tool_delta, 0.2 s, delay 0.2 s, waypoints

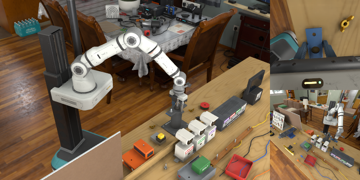R 256 1115 1384, 0 100 0, 67 0 -74, 48. Base. Camera 1127, -1 57 82, 100 1 0

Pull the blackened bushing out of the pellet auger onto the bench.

R499500454500500500504
